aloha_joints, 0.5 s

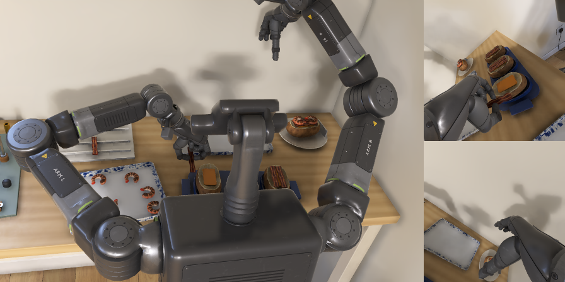R joints 133 31 -74 69 -98 103 -143, 560 -202 1227, 0 0 -100, 100 0 0, 96, tips 15 -12 123, 21 106 124, 4 106 125, -13 107 122, -28 104 102. L joints 106 37 -82 111 110 -64 -17, 411 18 947, 0 0 -100, 1 100 0, 3, tips 18 -33 107, 19 -58 108, 6 -44 64, -10 -43 57, -22 -41 52. Torso joints 185. Base. Camera -430 213 1732, 74 -22 -63, -19 -98 11
[1.857, 0.647, -1.439, 1.933, 1.917, -1.108, -0.302, 0.03, 0.018, -0.033, 0.107, 0.019, -0.058, 0.108, 0.006, -0.044, 0.064, -0.010, -0.043, 0.057, -0.022, -0.041, 0.052, 2.322, 0.548, -1.285, 1.211, -1.707, 1.796, -2.501, 1.00, 0.015, -0.012, 0.123, 0.021, 0.106, 0.124, 0.004, 0.106, 0.125, -0.013, 0.107, 0.122, -0.028, 0.104, 0.102, 0.185, 0.000, 0.000, 0.000]

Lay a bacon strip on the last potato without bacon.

[1.837, 0.498, -1.488, 1.980, 1.834, -1.021, -0.211, 0.00, 0.018, -0.036, 0.104, 0.019, -0.053, 0.106, 0.006, -0.044, 0.064, -0.010, -0.043, 0.057, -0.021, -0.042, 0.052, 2.326, 0.547, -1.284, 1.208, -1.707, 1.797, -2.502, 1.00, 0.015, -0.012, 0.123, 0.021, 0.106, 0.124, 0.004, 0.106, 0.125, -0.013, 0.107, 0.122, -0.028, 0.104, 0.102, 0.184, 0.000, 0.000, 0.000]
